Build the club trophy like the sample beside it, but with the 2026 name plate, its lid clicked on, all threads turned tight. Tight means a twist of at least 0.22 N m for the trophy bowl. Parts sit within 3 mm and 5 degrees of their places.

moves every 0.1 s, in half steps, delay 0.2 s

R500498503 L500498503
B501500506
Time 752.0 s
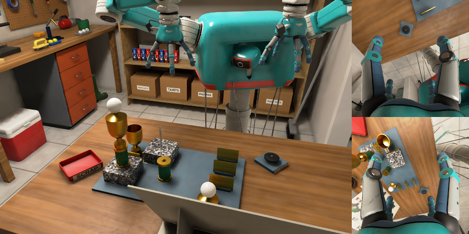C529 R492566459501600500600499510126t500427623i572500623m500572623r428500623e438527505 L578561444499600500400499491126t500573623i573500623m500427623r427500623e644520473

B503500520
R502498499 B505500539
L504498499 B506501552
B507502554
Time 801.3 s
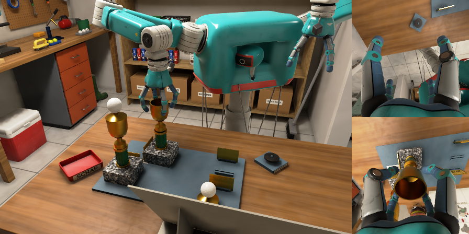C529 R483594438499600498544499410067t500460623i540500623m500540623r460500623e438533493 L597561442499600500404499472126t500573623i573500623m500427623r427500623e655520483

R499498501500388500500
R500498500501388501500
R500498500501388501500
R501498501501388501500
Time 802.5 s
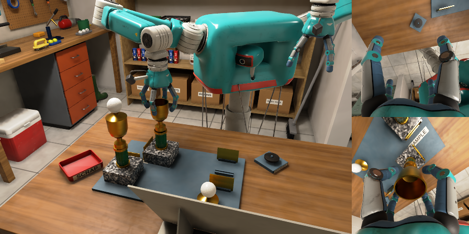C529 R483594438499600499530501595067t500460623i540500623m500540623r460500623e438532493 L597561442499600500404499472126t500573623i573500623m500427623r427500623e655520483

R499498501500422500500t500504500i495500500m500495500r505500500
R499496501500466500500t500504500i494500499m500494499r506500499
Rt500512497i482500495m500482495r519500494
Rt500521493i471500488m500471488r530500487
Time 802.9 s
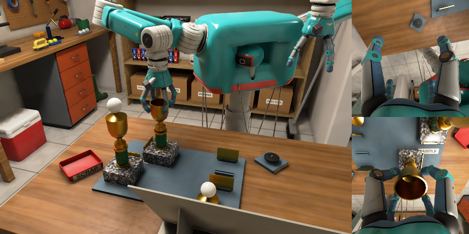C529 R483594438499600498449501586059t500464623i536500623m500536623r464500623e438532494 L597561442499600500404499472126t500573623i573500623m500427623r427500623e655520483

R501496501500502500500i473500489m500473489r528500488
R501496501500534500500t500514496i479500493m500479493r522500493
R501496501499578499500t500511497i483500495m500483495r518500495
R501496501499602499500t500509497i486500496m500486496r515500496
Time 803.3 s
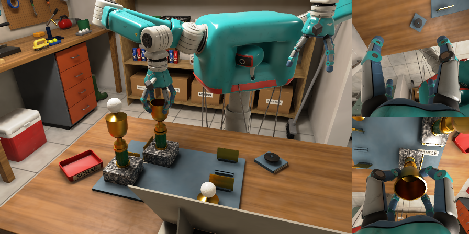C529 R483594438499600499447501585053t500466623i534500622m500533622r467500622e438532493 L597561442499600500404499472126t500573623i573500623m500427623r427500623e655520483

R501496501499610499500t500508498i487500497m500488497r513500497
R500496500499612499500t500508498i488500497m500489497r512500497
R500496500497612500500
R501496501497612500500i488500497
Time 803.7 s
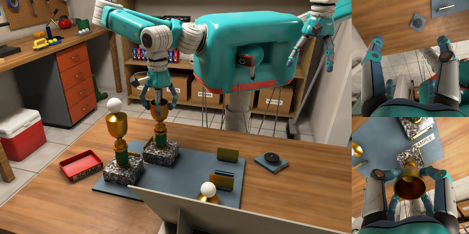C529 R483594438499600499512501599054t500466623i534500622m500533623r466500623e438532493 L597561442499600500404499472126t500573623i573500623m500427623r427500623e655520483

R501496501499612499500
R499496501499612499500
R499496501499612499500
R499496501497612500500
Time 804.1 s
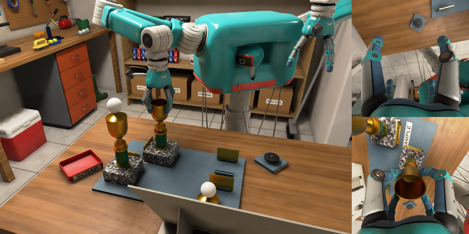C529 R483594438499600499581501558055t500465623i534500623m500534623r466500623e438532493 L597561442499600500404499472126t500573623i573500623m500427623r427500623e655520483

R499496501497612500500
R500496503497612500500
R500498503499612499500
R500496503499612499500
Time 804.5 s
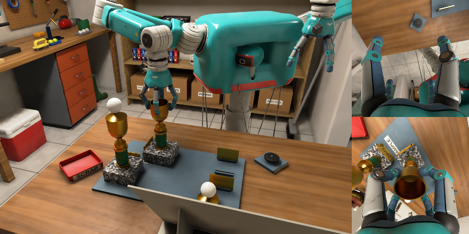C529 R483594438499600498598500479055t500465623i534500622m500534623r466500623e438532494 L597561442499600500404499472126t500573623i573500623m500427623r427500623e655520483

R500496503499610499500
R500498503499610501500
R500496503499612501500
R500496503499614499500i489499497r513499496
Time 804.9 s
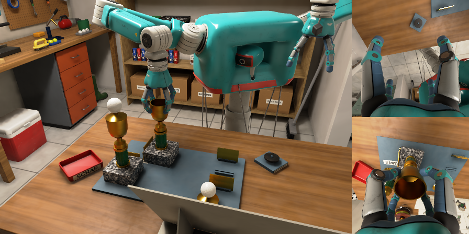C529 R483594438500600499550499413055t500465623i534500622m500534623r466500623e438532494 L597561442499600500404500472126t500573623i573500623m500427623r427500623e655520483

R500496503499614499500
R500496503497610500500
R500496503497612500500
R500496503497612500500
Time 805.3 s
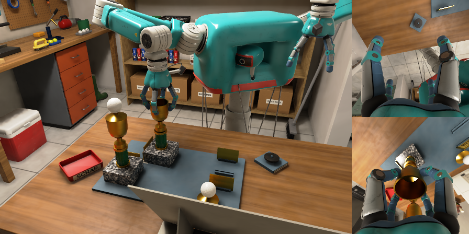C529 R483594438500600499469499405055t500466623i534500622m500534623r466500623e438532493 L597561442499600500404500472126t500573623i573500623m500427623r427500623e655520483

R501496501500610500500
R501496501500612500500
R501496501497612500500
R501496501497612500500
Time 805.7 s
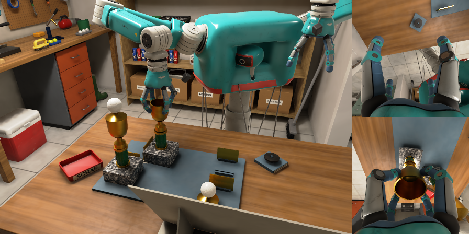C529 R483594438499600499409499459055t500466623i534500622m500534623r466500623e438531493 L597561442499600500404499472126t500573623i573500623m500427623r427500623e655520483

R501496501499610499500t500507498i490499498m500489498r511499497
R501496501499576499500t500503499i495500499m500495499r505500499
Rt500499500i501500500m500501500r499500500
R501496501501472501500t500498500i502500500m500502500r498500500
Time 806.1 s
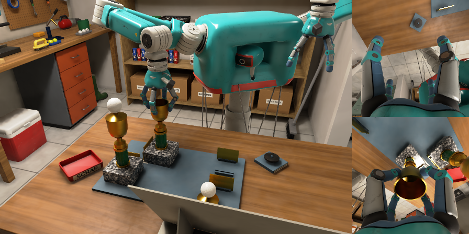C529 R483594438499600499408500539055t500466623i534500622m500534623r466500623e438531494 L597561442499600500404499472126t500573623i573500623m500427623r427500623e655520483

R501498501501422501500t500497500i503500500m500503500r497500500
R499498501501396501500t500496500i503500500m500503500r496500500
R499498501501388501500i503500500m500503500
R499498501501390501500m500503500r497500500
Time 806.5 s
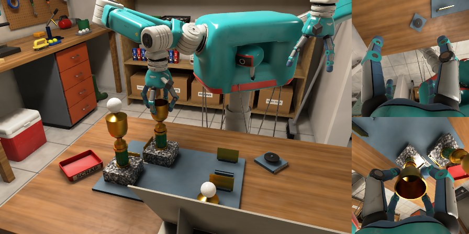C529 R483594438499600499404500527059t500464623i537500623m500537623r464500623e438531493 L597561442499600500404499472126t500573623i573500623m500427623r427500623e655520483

R500498503501388501500t500499500i502500500
R500498503501388501500t500499500r498500500
R499496501503390500500
R500496500503390500500
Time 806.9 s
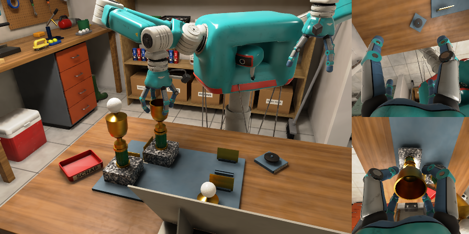C529 R483594438499600499416498446065t500461623i539500623m500540623r461500623e438531493 L597561442499600500404499472126t500573623i573500623m500427623r427500623e655520483

R500498500500390500500e497506500
R501498501500388500500
R500496503501386501500
R500498503503388503500
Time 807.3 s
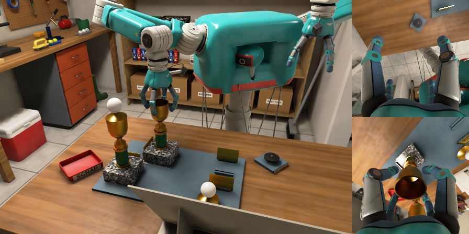C529 R483594438499600499472499404066t500460623i540500623m500540623r460500623e438532493 L597561442499600500404499472126t500573623i573500623m500427623r427500623e655520483

R500498500501388501500
R500498500503390500500
R500498503503388500500
R500498503501388501500
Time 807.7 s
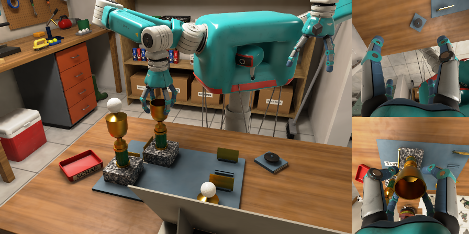C529 R483594438499600498561499420067t500460623i540500623m500540623r460500623e438532493 L597561442499600500404499472126t500573623i573500623m500427623r427500623e655520483

R499498501500390500500
R499498501501388501500
R499496501501388501500
R501496501501388501500
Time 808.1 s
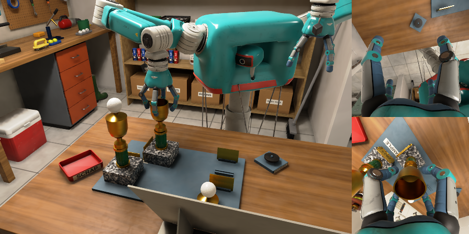C529 R483594438499600499600501491067t500460623i540500623m500540623r460500623e438532493 L597561442499600500404499472126t500573623i573500623m500427623r427500623e655520483

R501498501501390501500
R500498503501390501500
R499498501503390500500
R499498501503390500500
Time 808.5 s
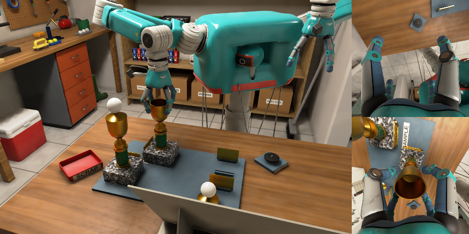C529 R483594438499600499574502568067t500460623i540500623m500540623r460500623e438532493 L597561442499600500404499472126t500573623i573500623m500427623r427500623e655520483

R500498500500388500500t500501500i499500500m500499500r501500500
R500496500500390500500t500504500i496500500m500495500r505500500
R500496503501392501500
R500498503501422501500t500504500i496500500m500495500r505500500
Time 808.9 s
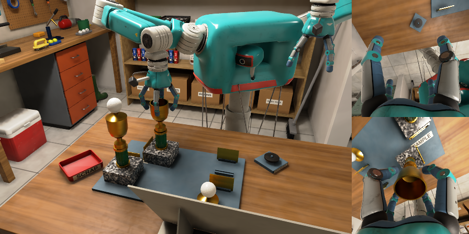C529 R483594438499600499510501599067t500460623i540500623m500540623r460500623e438532493 L597561442499600500404499472126t500573623i573500623m500427623r427500623e655520483

R499498501500466500500t500503500i495500500m500495499r505500499
Rt500512497i483500496m500483495r517500495
Rt500521493i471500489m500471488r529500488
Rt500522492i469500487m500469487r531500487
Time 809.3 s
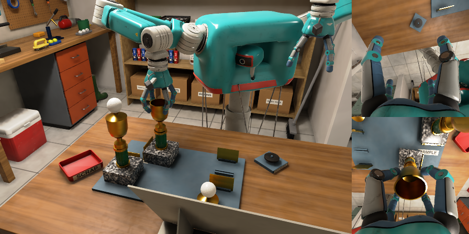C529 R483594438499600499447501585058t500464623i536500623m500535623r464500623e438532493 L597561442499600500404499472126t500573623i573500623m500427623r427500623e655520483

R501496501500532500500t500518494i474500490m500474490r526500490
R501496501499578499500t500515496i478500493m500478493r522500493
R501496501499604499500t500512496i481500494m500482494r518500494
R501496501499612499500t500511497i484500495m500484495r516500495
